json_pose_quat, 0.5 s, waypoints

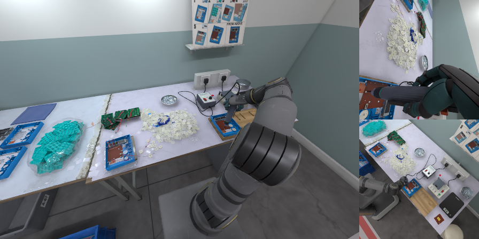R 386 -256 183, 34 -29 -90, 64 77 0, 31, tips 14 14 105, 21 58 106, 6 58 105. Base. Head -17 45. Camera 17 134 573, 68 -21 -71, -29 -96 0
{"arm": {"position": [0.386, -0.256, 0.183], "rotation": [0.213, 0.332, 0.915, -0.079], "gripper": 0.031, "thumb": [0.014, 0.014, 0.105], "index": [0.021, 0.058, 0.106], "middle": [0.006, 0.058, 0.105]}, "base": [0.000, 0.000, 0.000], "head": [-0.298, 0.787]}

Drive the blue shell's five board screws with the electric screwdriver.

{"arm": {"position": [0.385, -0.256, 0.184], "rotation": [0.214, 0.332, 0.915, -0.080], "gripper": 0.016, "thumb": [0.015, 0.029, 0.102], "index": [0.019, 0.050, 0.104], "middle": [0.006, 0.051, 0.102]}}
